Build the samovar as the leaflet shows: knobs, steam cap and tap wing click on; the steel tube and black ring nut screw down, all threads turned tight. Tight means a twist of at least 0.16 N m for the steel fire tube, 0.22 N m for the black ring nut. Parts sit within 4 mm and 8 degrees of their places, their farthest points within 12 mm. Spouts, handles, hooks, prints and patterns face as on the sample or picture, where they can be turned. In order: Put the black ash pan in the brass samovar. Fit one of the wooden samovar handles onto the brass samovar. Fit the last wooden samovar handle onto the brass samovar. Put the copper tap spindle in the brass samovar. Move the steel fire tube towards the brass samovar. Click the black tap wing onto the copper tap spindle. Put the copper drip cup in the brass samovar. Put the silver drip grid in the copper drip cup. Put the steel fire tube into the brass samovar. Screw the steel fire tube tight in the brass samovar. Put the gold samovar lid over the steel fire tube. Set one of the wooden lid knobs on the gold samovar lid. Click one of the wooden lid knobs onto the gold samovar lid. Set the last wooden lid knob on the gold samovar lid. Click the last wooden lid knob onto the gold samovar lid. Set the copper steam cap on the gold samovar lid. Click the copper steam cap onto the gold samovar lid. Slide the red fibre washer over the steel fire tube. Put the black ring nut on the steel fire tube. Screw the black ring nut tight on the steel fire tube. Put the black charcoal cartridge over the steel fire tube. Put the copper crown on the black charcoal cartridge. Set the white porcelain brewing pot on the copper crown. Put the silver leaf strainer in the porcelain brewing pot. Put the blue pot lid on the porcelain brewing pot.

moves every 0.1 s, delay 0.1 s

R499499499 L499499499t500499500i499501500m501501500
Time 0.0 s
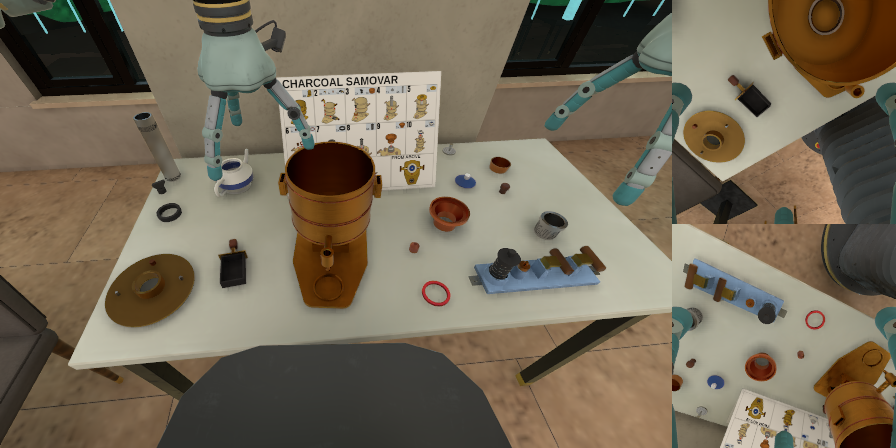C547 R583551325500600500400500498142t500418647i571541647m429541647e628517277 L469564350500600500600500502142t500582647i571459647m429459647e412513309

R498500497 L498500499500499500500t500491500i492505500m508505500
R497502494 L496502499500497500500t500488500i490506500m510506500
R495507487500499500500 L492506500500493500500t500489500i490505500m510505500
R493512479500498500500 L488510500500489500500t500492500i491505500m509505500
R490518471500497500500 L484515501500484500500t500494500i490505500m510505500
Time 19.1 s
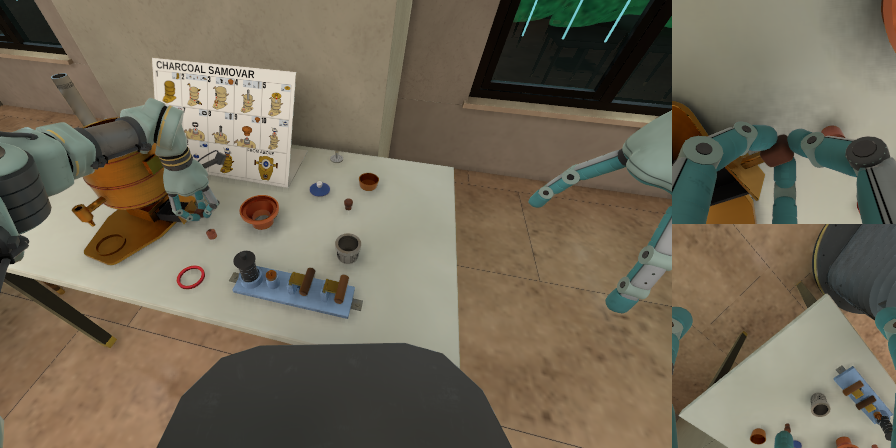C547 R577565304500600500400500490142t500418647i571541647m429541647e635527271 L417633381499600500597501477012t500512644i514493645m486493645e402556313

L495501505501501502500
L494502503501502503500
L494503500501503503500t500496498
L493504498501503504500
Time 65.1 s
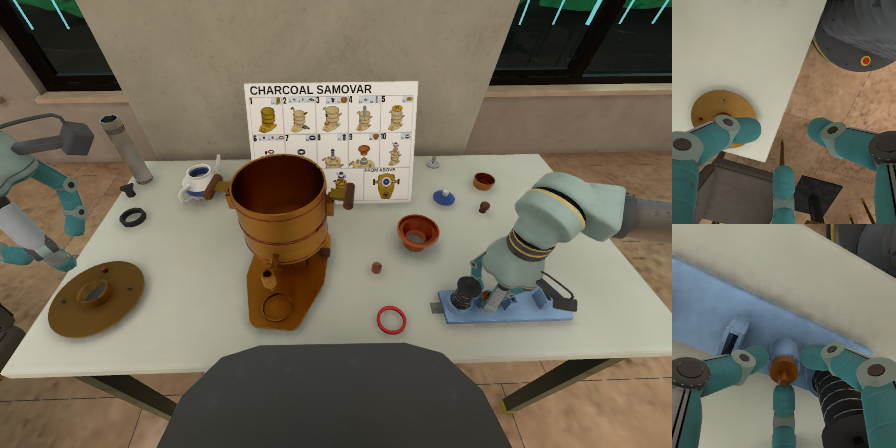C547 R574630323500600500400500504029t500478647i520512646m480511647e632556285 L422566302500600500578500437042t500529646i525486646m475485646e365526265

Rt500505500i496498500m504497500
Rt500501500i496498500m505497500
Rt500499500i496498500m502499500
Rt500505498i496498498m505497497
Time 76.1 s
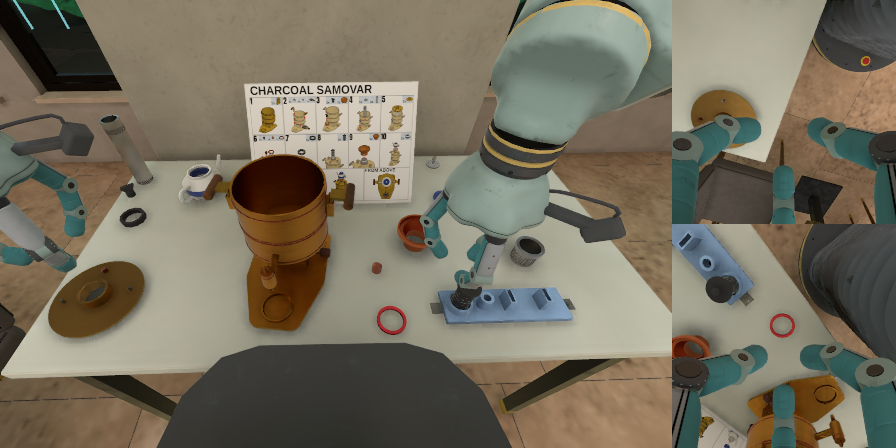C547 R542576306500600500409500460030t500477647i520511647m479512647e612525302 L422566302500600500578500437042t500529646i525486646m475485646e365526265

R560478498
R557482496
R552486495500500500500
R542491493
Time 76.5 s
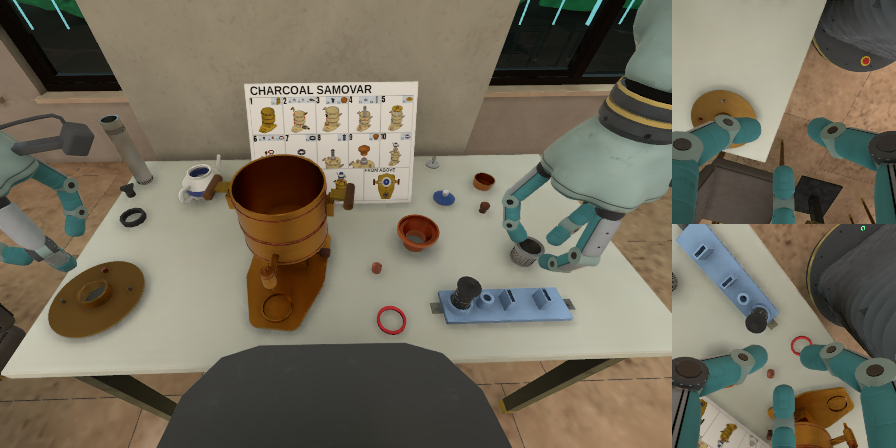C547 R564568306500600500408500460030t500477647i520511647m479512647e628525283 L422566302500600500578500437042t500529646i525486646m475485646e365526265

R529494495
R516496496
R507498498
hold
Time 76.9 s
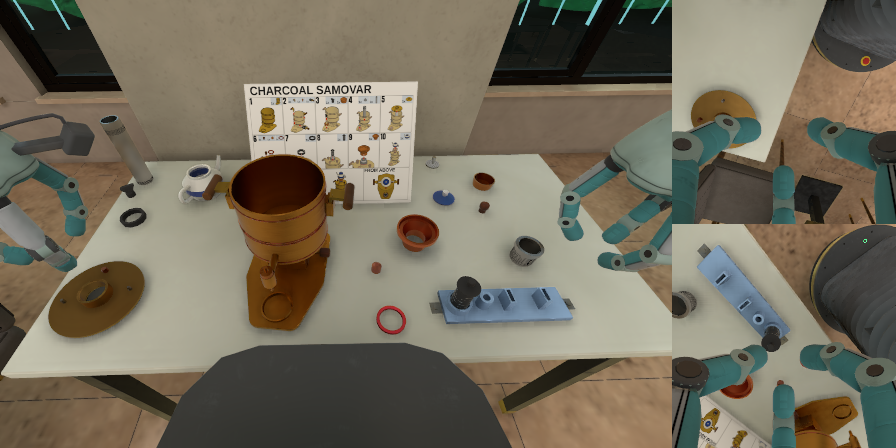C547 R576566304499600500408499460030t500477647i520511647m479512647e635528272 L422566302500600500578500437042t500529646i525486646m475485646e364526265

R500499499
hold
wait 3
R499499500
hold
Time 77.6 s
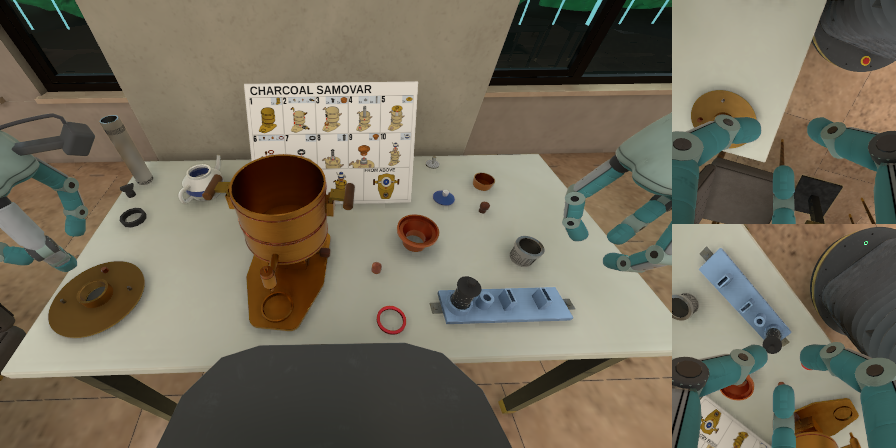C547 R576566304500600500408500460030t500477647i520511647m479512647e635528272 L422566302500600500578500437042t500529646i525486646m475485646e365526265

hold
hold
B500501499
B498506492
B494516479
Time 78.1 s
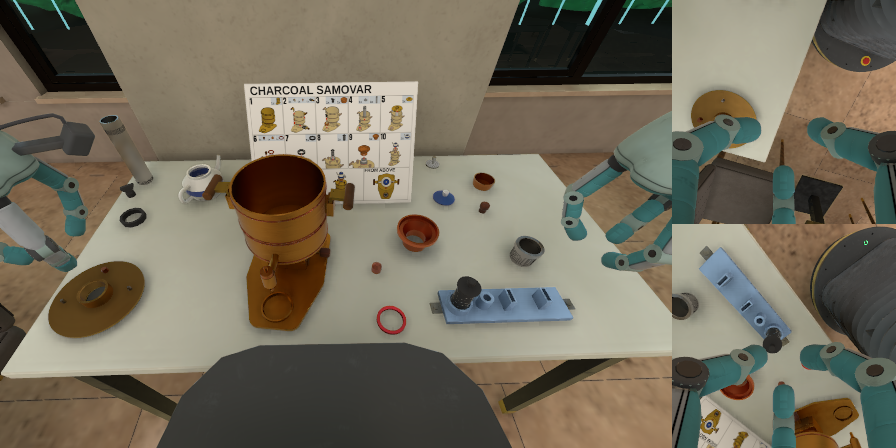C547 R576566304500600500408500460030t500477647i520511647m479512647e635528272 L422566302500600500578500437042t500529646i525486646m475485646e365526265

B489528463
B485539449
B482548437
B481555429
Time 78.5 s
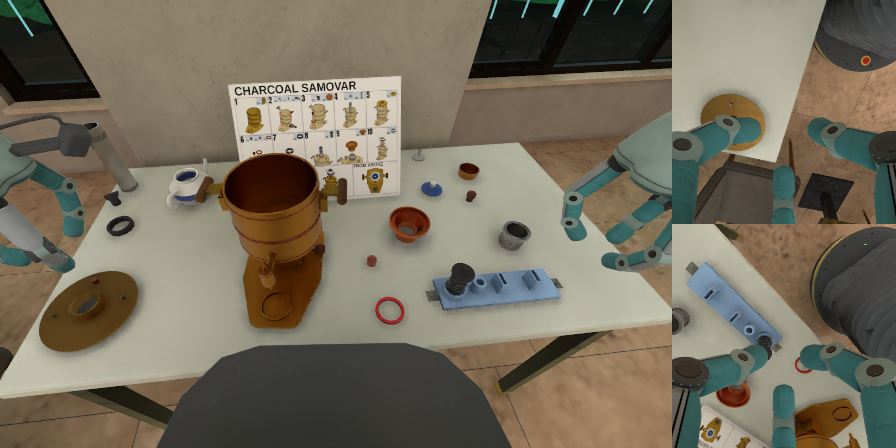C547 R575566304499600500408499460030t500477647i520511647m479512647e633528272 L421566301500600500578500437042t500529646i525486646m475485646e363526264

B481558425
B481558425
R500500501 B481555428
B483550434
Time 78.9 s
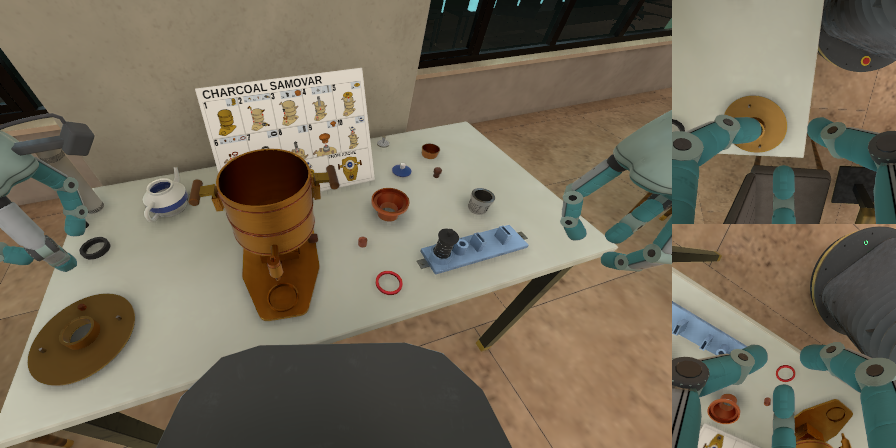C547 R576566305500600500408500460030t500477647i520511647m479512647e635528273 L422566302500600500578500437042t500529646i525486646m475485646e365526266

B485542444
B488532457
B492521473
B496510487
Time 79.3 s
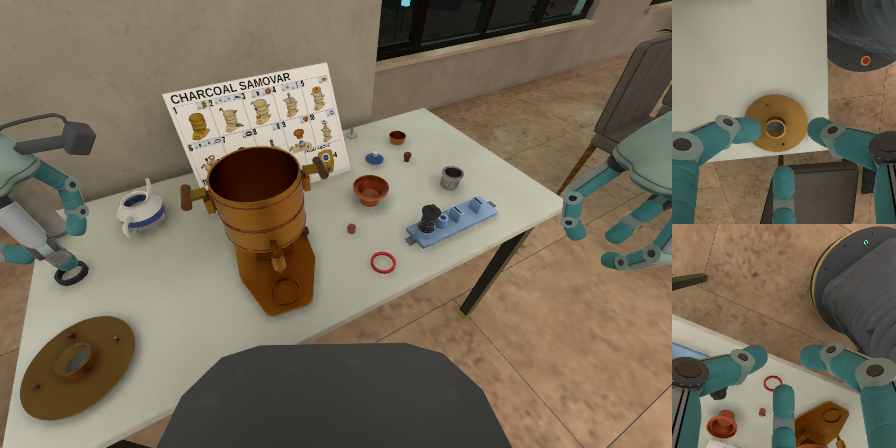C547 R576566305500600500408500460030t500477647i520511647m479512647e635528271 L422566302501600500578500437042t500529646i525486646m475485646e365526267

B496507490
B491513480
B484525463
B478536449
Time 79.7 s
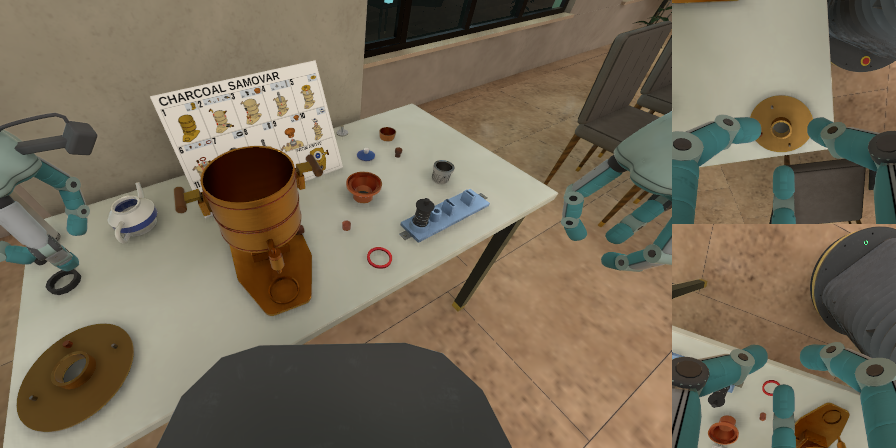C547 R576567304499600499408499460030t500477647i520511647m479512647e634528271 L422566302500600500578500437042t500529646i525486646m475485646e363525264

B474545438
B471551430
B470554425
B470554424
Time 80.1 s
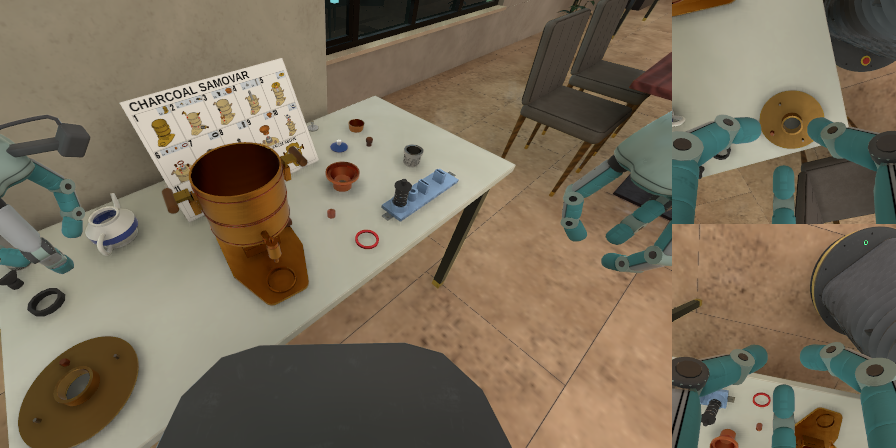C547 R575566304500600500408500460030t500477647i520511647m479512647e633528267 L421566301500600501578500437042t500529646i525486646m475485646e362526267

B471551427
B473546434
B477538444
B483529457
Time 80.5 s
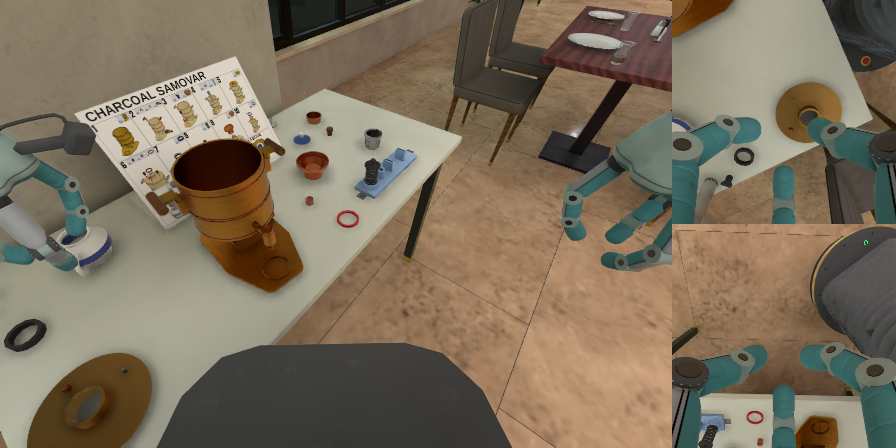C547 R576566305500600500408500460030t500477647i520511647m479512647e635528273 L422566302500600500578500437042t500529646i525486646m475485646e365526266

B489519473
B495509488
hold
hold
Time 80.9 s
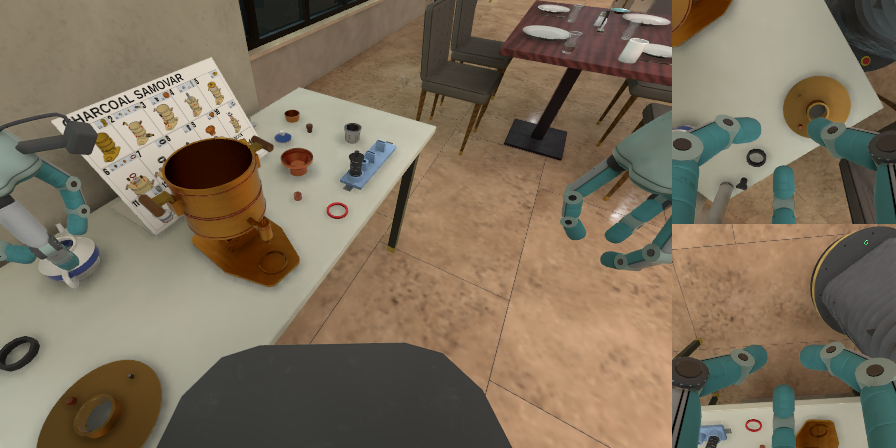C547 R577566305500600500408500460030t500477647i520511647m479512647e636528273 L422566302500600500578500437042t500529646i525486646m475485646e366526267

hold
hold
hold
hold
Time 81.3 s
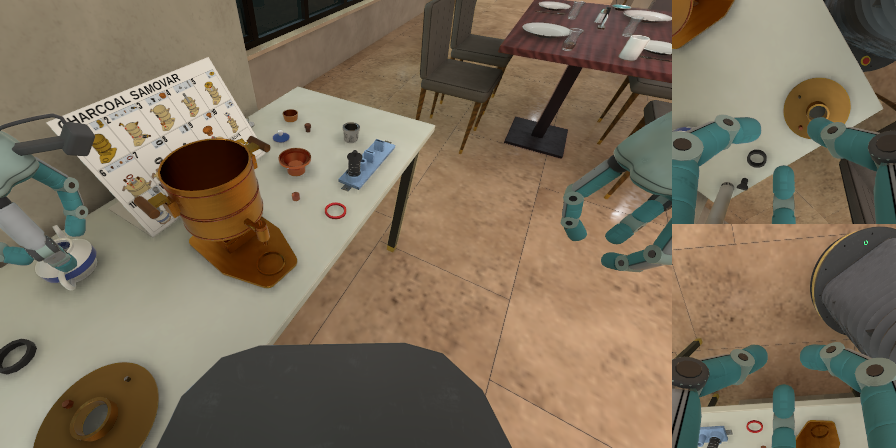C547 R576566304500600500408499460030t500477647i520511647m479512647e635528272 L422566302500600500578500437042t500529646i525486646m475485646e364526265

hold
hold
hold
hold
